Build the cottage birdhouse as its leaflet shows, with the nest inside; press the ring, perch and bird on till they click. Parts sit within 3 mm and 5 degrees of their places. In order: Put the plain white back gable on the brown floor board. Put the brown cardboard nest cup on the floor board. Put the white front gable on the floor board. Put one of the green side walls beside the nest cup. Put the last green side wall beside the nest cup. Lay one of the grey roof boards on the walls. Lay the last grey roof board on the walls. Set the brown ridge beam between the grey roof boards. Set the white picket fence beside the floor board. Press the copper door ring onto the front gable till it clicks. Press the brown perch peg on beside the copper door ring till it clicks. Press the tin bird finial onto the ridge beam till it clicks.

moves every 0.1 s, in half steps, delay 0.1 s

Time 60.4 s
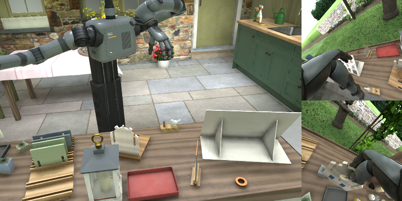C528 R295629481500600500481500402003t516536623i524555625m506555625r486542557e328597586 L503586527499600500435499576096t517513622i529394623m506393625r482393621e540540623

R503498500 B500500448
B500500460
R504496499 L504500502 B500500473
B500500486
R506498497500498500500 L507500502 B496500497
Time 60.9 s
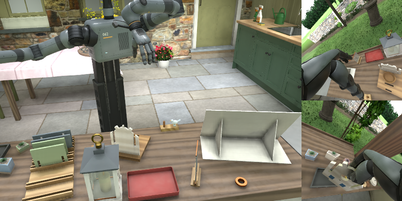C528 R271629504500600500466500406003t516536623i524555625m506555625r486542557e320597604 L484586517500600500448499585096t517513622i529394623m506393625r482393621e535540603

B486500505
B472500512
B459499516
B448499519
R494496511 B443499519
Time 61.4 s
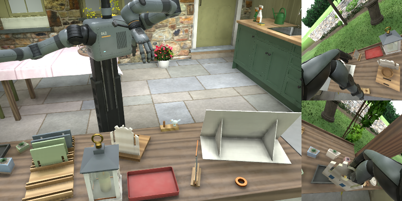C528 R270629509500600500470500405003t516536623i524555625m506555625r487542557e315597611 L483586530499600501445499583096t517513622i529394623m506393625r482393621e530541615

B442499519
R502500496 B444499520
B451499518
B463499514
R503498497 B477500508
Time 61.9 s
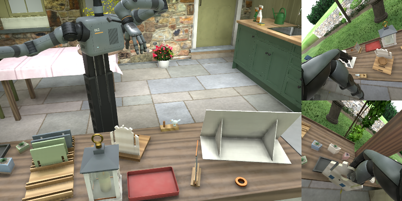C528 R262628524500600500477500403003t516536623i524555625m506555625r486542557e301597628 L473585560500600500439500579096t517513622i529394623m506393625r482393621e515540648

hold
hold
L506506489
hold
hold
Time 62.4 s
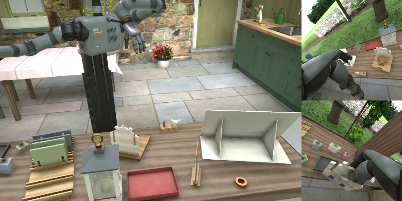C528 R262628525500600500478500403003t516536623i524555625m506555625r486542557e298597631 L472586562499600500438499579096t517513622i529394623m506393625r482393621e512540654

hold
hold
hold
hold
R501500499
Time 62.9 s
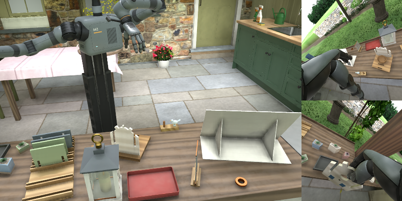C528 R261628526500600500478500403003t516536623i524555625m506555625r486542557e298597631 L472586563499600500438499579096t517513622i529394623m506393625r482393621e512541654

R506498500 L501500501500500503500
R527494494497500500500 L500504500498502510500
R554492485494500500500 L502508496498502521500
R586492475493502501500 L507512493497502532500
R609494468494502503500 L514514495497502544500
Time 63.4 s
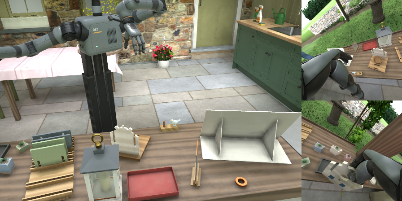C528 R269628523500600497477498403003t516536623i524555625m506555625r487542557e298598632 L471587562488599499439493579096t517513622i529394623m506393625r482393621e514543655

R622496467496500501500 L518514499496502555500
R622498470494500500500 L521510502495502559500
R623500471494500500500 L524506505496500561500
R621502473e505510473 L525504507497498562500
R621502473497500500500e504504466 L525502507497496562500
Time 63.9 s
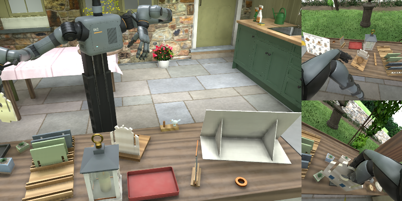C528 R303627515499600493477493403003t516536623i524555625m506555625r486542557e300604630 L475589562440580496451467581096t517513622i529394623m506393625r482393621e523559664

R623502474494500500500e507506461 L527500505497494562500
R624500476e509508454 L531498507499494564500
R625500480496500498500e511506447 L534496510499492564500
R625500483 L534494510500492562500
R625500486497500500500 L535492509503490562500
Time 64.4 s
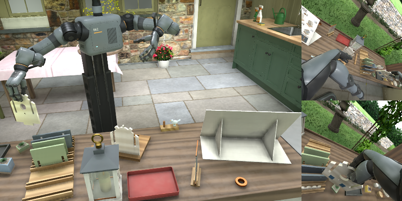C528 R337628509499599489476490403003t516536623i524555625m506555625r487542557e303605618 L482586564406534489471446579096t517513622i529394623m506393625r482393621e527578674

R625500488496500501500 L534492510503490562500
R625500491494500500500 L534492510503490562500
R625498497e532488422 L536492513503490562500
R625498500497500500500 L539490513503490562500
R626500504494500500500 L542490513504490561500
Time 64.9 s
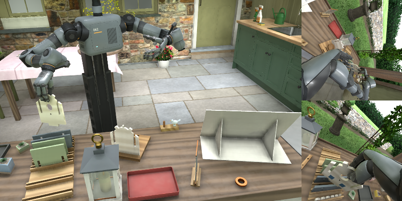C528 R372628507499599486476486404003t516536623i524555625m506555625r486542557e310604598 L492582567405477479499435576096t517513622i529394623m506393625r482393621e525596681

R626500507 L543488512507490561500
R624502511496500498500 L542488513507490561500
R624504514496500498500 L542488513507488561500
R625506518497500500500 L543488515507488561500
R627506520497500500500 L543488517507490561500
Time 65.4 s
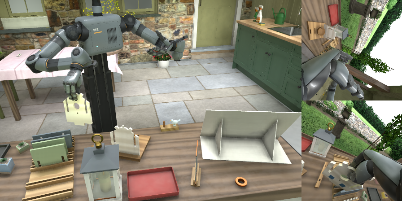C528 R406629510498598482475482405003t516536623i524555625m506555625r486542557e328606578 L505577570435431467527438574096t517513622i529394623m506393625r482393621e519611688

R625510521494500500500 L544492519507490561500
R624514522e606520468 L547494519510488561500
R622518524496500498500e607514475 L546494520510490561500
R622522524493500498500e610512486 L546492520509490560500
R621530525e608512496 L547492522509490560500
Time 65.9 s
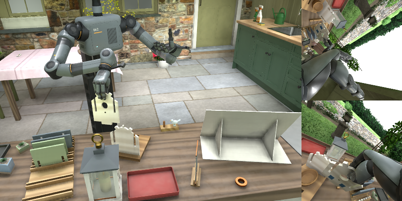C528 R440633516498598478474479406003t516536623i524555625m506555625r487542557e358613568 L520574574486411456551456574096t517513622i529394623m506393625r482393621e511623696

R607532524496500498500e596508504 L540494520509490554500
R560520515 L524498511506494533500
R515506505499498499500 L507498505
hold
R496500498
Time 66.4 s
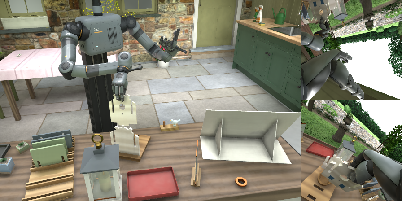C528 R458639520498597476475476406003t516536623i524555625m506555625r486542557e377615568 L529573578517414452559470575096t517513622i529394623m506393625r482393621e504629700

R499498499500500500500
R501498501
R528518510497502500500 L512500508504498516500
R568546521494502500500 L528500518508494541500
R578566526493500501500 L538502527510492556500
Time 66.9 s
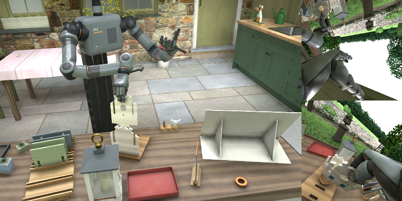C528 R462642521498597475474475407003t516536623i524555625m506555625r486542557e379615569 L530573578525417451560474575096t517513622i529394623m506393625r482393621e504629701

R560576527493500501500 L543502532510492561500
R533568521494500500500e530514518 L541502533510492561500
R512546513 L538500530512492560500
R503524506497500500500 L536502530512494560500
R500510503 L534506534512494560500
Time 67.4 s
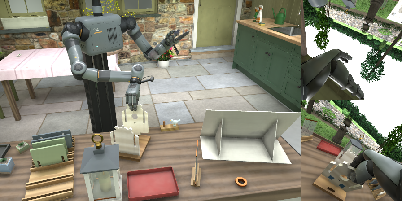C528 R473658527497595470474471408003t516536623i524555625m506555625r486542557e391619574 L543575587568449447562502579096t517513622i529394623m506393625r482393621e495635705

L532510538513494561500e482510498
L531512542513494561500e487508495
L526514544513494561500e500500497
L526514544513494561500e511494498
L524514543514494560500
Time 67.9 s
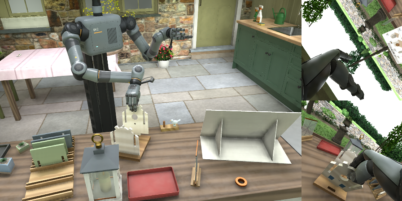C528 R473659527497595470474470408003t516536623i524555625m506555625r486542557e391619575 L552580598586501449549526583096t517513622i529394623m506393625r482393621e493637705

L522516548514496560500
L519518550514496560500
L516520553514496560500
L515524554517498560500
L512526557517500560500e528478501
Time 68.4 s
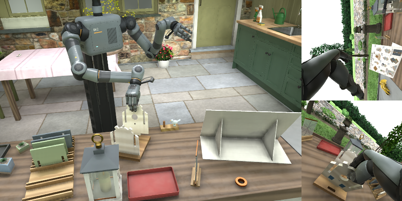C528 R473659527497595470474470408003t516536623i524555625m506555625r486542557e391619575 L556587612572554456527537589096t517513622i529394623m506393625r482393621e499632707

L512526560517500560500
L507530561520500560500
L506532563522502559500
L506538565520502557500
L506542563519502550500
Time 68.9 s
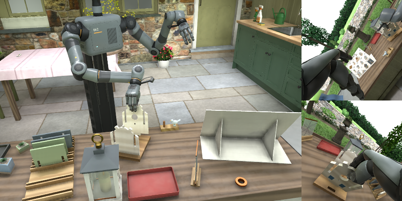C528 R473659527497595470474470408003t516536623i524555625m506555625r487542557e391619575 L557597629530590468509531595096t517513622i529394623m506393625r482393621e506626709

L505544555517504542500
L505542541513504529500
L506536527509502519500
L504522516505502512500e501494516
L501508507
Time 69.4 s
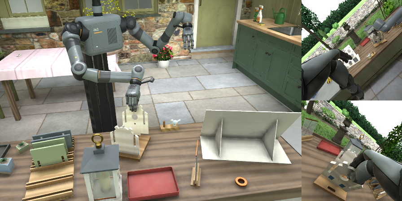C528 R474659527497595470474470408003t516536623i524555625m506555625r486542557e391619575 L557608641500598479503521598096t517513622i529394623m506393625r482393621e507625712

hold
hold
hold
R498506489497498503500
R495514477493496507500
R494514476493496507500
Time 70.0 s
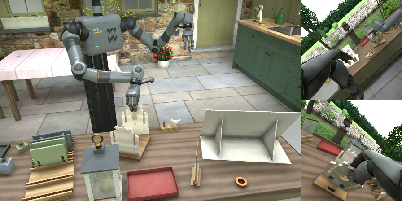C528 R473659526496595469474469408003t516536623i524555625m506555625r486542557e391619575 L557609642499598479503521598096t517513622i529394623m506393625r482393621e507624713

R495510483494498505500
R495508494
R496508504
R495506510500498500500
R494504508
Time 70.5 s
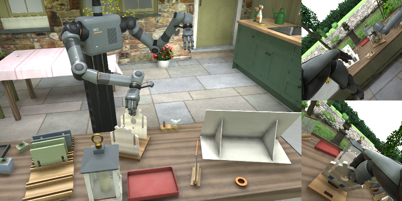C528 R472662522493593465477464409003t516536623i524555625m506555625r486542557e391619575 L557609642499598479503521598096t517513622i529394623m506393625r482393621e507624713

R494504503501500499500
R494504497504500499500
R492500486513500496500
R490496474520500495500
R490496466526502495500
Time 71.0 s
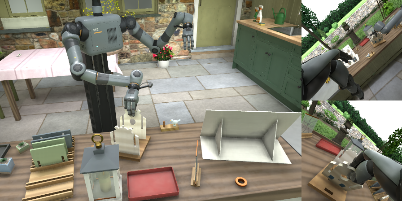C528 R471664522494595469478469408003t516536623i524555625m506555625r486542557e389620574 L557609642499598479503521598096t517513622i529394623m506393625r482393621e507624713

R495500462527502497500
R499504460526500498500
R503506462524500500500
R503508473517500501500t504532485
R502508487507498502500
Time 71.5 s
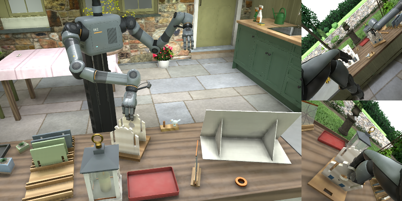C528 R470664513496600493476492403003t516536623i524555625m506555625r486542557e392615572 L557609642499598479503521598096t517513622i529394623m506393625r482393621e507624713

R502504496
R500502500500500500500
hold
hold
R500504500t502517494i499491497m500491496
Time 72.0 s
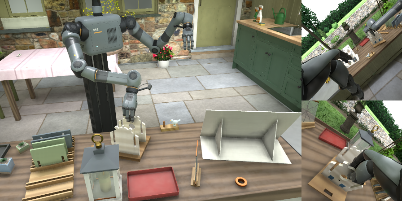C528 R470665511495600496477495403003t516536623i524555625m506555625r486542557e394614572 L557609642499598479503521598096t517513622i529394623m506393625r482393621e507624713

Rt501500500i500499500m500499500
Rt500499500i500501500m500501500
Rt500499500i500501500m500501500
Rt500499499i500502499m500502499
Rt500498499i500503499m500503499
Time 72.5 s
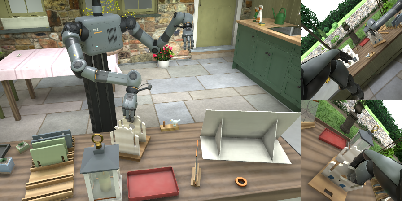C528 R470666511495600496477495403007t516533624i524557625m506557626r486542557e394614572 L557609642499598479503521598096t517513622i529394623m506393625r482393621e507624713

Rt500493499i501509499m500510499r500499504
Rt500494500i501507500m500508500r500499505
Rt501497501m500505500r500499505
Rr500499505
R500488500t501495500i501506500m500506500r500499505
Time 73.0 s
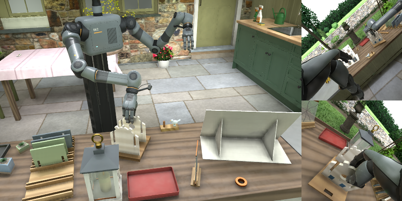C528 R470666511495600496477495403022t517527623i525565624m506565625r487541562e394614572 L557609642499598479503521598096t517513622i529394623m506393625r482393621e507624713

R500470500t500494500i501507500m500507500e495488488
R499454499
R500446500m500502500
R494434497503500500500t500501500i500499500m500498500
R486422494506498500500m500498500
